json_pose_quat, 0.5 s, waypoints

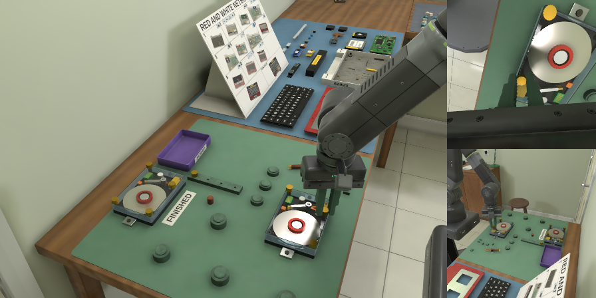R 383 -29 43, 0 0 -100, 90 43 0, 13. Base. Camera 320 574 616, 35 -73 -59, -91 -42 -2
{"arm": {"position": [0.383, -0.029, 0.043], "rotation": [0.001, -0.536, -0.844, 0.001], "gripper": 0.013}, "base": [0.000, 0.000, 0.000]}

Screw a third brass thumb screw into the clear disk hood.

{"arm": {"position": [0.383, -0.030, 0.043], "rotation": [0.002, -0.922, -0.388, 0.000], "gripper": 0.000}}
